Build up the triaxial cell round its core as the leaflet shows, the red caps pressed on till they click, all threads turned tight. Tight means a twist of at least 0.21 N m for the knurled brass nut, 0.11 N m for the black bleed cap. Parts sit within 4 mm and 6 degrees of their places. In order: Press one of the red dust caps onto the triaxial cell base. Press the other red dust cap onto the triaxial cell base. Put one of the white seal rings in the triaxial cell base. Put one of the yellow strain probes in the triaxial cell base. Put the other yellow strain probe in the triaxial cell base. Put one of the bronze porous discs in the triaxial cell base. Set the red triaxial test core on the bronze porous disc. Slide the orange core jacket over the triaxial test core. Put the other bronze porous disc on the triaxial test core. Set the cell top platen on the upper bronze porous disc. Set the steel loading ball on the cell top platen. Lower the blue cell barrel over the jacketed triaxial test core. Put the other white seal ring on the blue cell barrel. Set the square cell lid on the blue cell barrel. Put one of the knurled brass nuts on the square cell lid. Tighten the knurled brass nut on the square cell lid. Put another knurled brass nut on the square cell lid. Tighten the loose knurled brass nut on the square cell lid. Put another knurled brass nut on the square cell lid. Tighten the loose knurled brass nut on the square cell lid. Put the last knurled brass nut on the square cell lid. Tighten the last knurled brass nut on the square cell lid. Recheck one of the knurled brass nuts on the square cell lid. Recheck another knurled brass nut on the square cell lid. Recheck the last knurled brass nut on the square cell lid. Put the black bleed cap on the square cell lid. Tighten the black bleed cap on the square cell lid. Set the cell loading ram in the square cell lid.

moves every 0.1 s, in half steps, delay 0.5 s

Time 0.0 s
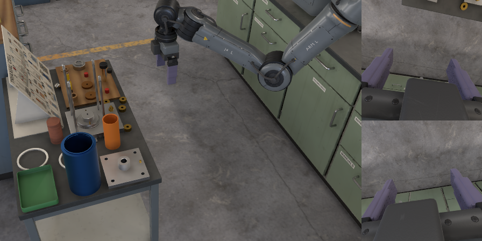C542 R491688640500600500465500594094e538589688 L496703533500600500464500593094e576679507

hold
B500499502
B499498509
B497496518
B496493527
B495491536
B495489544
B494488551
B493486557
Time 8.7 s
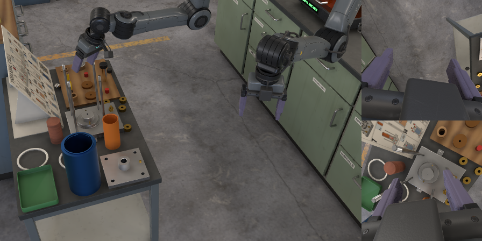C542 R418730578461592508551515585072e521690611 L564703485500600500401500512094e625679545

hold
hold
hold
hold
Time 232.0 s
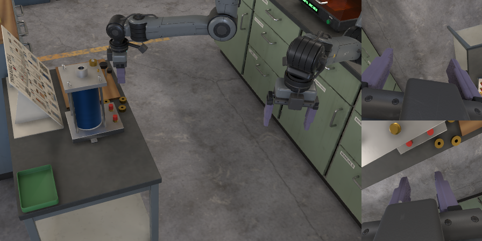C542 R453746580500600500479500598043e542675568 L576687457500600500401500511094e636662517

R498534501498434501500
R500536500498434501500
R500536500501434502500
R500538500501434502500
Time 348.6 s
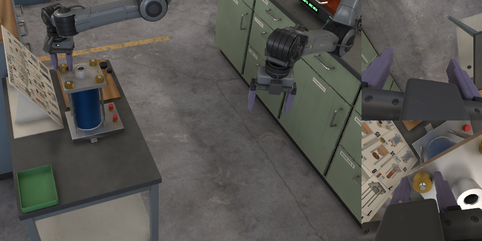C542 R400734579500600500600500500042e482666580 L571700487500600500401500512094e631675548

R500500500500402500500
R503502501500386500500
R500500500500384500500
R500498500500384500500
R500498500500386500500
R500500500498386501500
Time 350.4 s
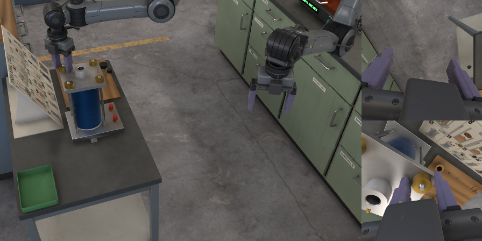C542 R400734579500600500403500522042e488673593 L571700488500600500401500512094e631675548

R499500498499392498477
R500500500500420500500
R501500502500452500500
R502500499497478499500
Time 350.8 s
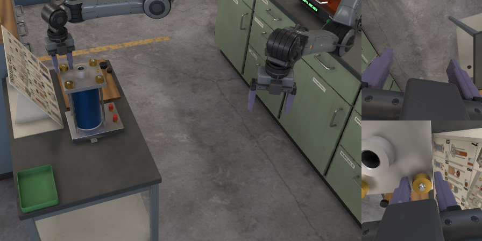C542 R400734579500600500421500438042e484670596 L571700488500600500401500512094e631675548

hold
hold
R499500498500500500500
hold
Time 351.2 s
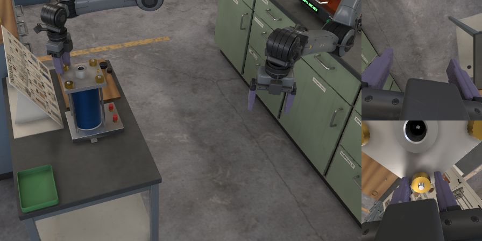C542 R400734579500600501476501403038e479666599 L571700488500600500401500512094e631675548

hold
R499500498500546500500
R499500498500592500500
R499500498500606500500
R499500498500608500500
R499500498500610500500
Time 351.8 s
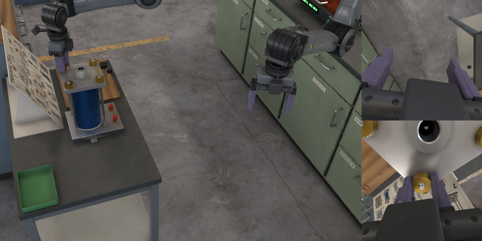C542 R400734579500600500486500401031e478665600 L571700488500600500401500512094e631675548

R499500498500610500500
R499500498500608500500
R499500498500608500500
R499500498500610500500
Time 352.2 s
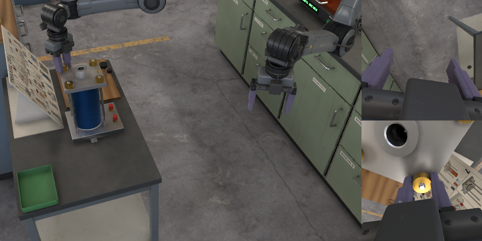C542 R400734579500600500430500429031e483670596 L571700488500600500401500511094e631675548

R499500498500610500500
R499500498500608500500
R499500498500606500500
R499500498500590500500
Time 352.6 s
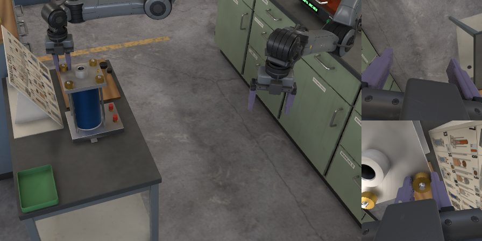C542 R400734579500600500400500503031e488673593 L571700488500600500401500512094e631675548

R499500498500574500500
R499500498500566500500
R497500499500566500500
R497500499500566500500
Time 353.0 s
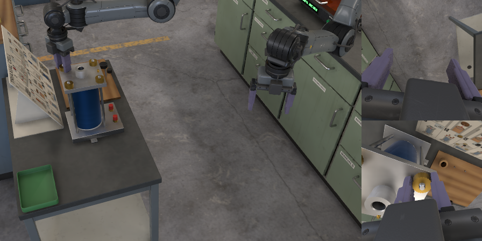C542 R400734579500600500434500575031e489674591 L571700488500600500401500512094e631675548

R497500499501566502500
R499500498501566502500
R499500498500564500500
R497500499500564500500
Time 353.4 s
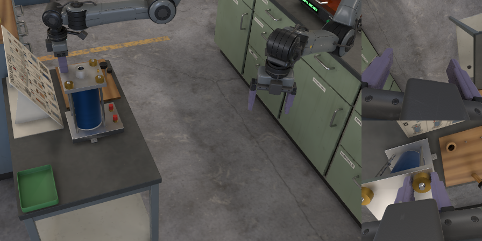C542 R400734579500600500484500599031e489673590 L571700488500600500401500512094e631675548

R497500499500566500500
R497500499500566500500
R499500498500564500500e487486484
R501500497500550500500
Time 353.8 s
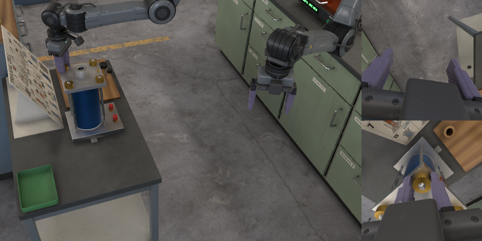C542 R400734579500600500533500595031e488673588 L571700488500600500401500512094e631675548

R499500498500534500500
R499500498500524500500
R499500498500522500500
R499500498500524500500
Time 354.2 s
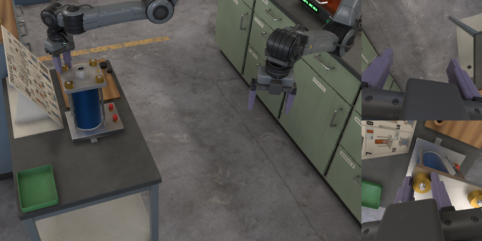C542 R400734579500600500572500569032e486671586 L571700488500600500401500512094e631675548

R500500500500500500500
hold
hold
hold
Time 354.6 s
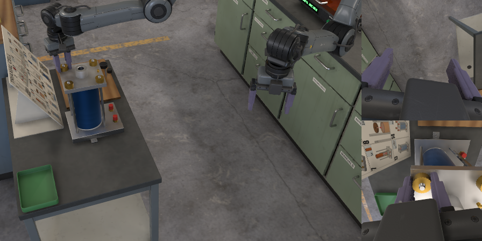C542 R400734579500600500586500550031e485669584 L571700488500600500401500512094e631675548

hold
R500500500500502500500
R500500500500524500500
R500500500500550500500
